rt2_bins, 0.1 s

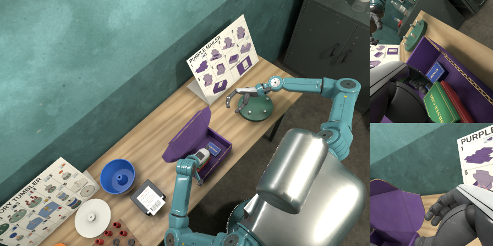R 496 -219 972, -10 90 -42, 99 10 0, 31, tips 15 24 125, 21 70 125, 4 70 125. L 462 46 846, 21 -1 -98, -7 100 -2, 75, tips 16 -1 124, 21 -91 125, 4 -92 125. Base. Camera 122 293 2067, 39 -24 -89, -69 -71 -11

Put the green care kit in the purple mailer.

0 128 128 128 128 128 128 173 128 128 128 128 128 128 128 128 128 128 128 126 128 128 128 94 128 128 128 128 128 128 128 128 128 128 128 128
